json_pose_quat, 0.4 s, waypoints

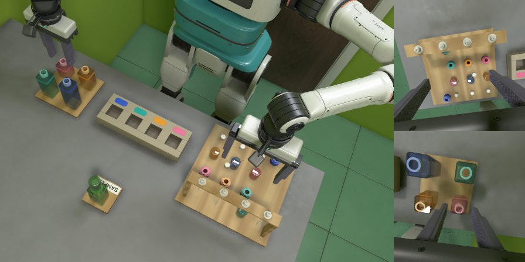R 405 -336 96, 0 -1 -100, 6 -100 1, 52. L 455 299 192, 0 0 -100, 6 -100 0, 128. Base. Camera 869 256 1008, -46 -13 -88, -49 86 13
{"right": {"position": [0.405, -0.336, 0.096], "rotation": [0.003, 1.000, 0.031, -0.001], "gripper": 0.052}, "left": {"position": [0.455, 0.299, 0.192], "rotation": [0.001, -1.000, -0.028, 0.000], "gripper": 0.128}, "base": [0.000, 0.000, 0.000]}

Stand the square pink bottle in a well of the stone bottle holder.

{"right": {"position": [0.403, -0.336, 0.054]}, "left": {"position": [0.456, 0.298, 0.192]}}
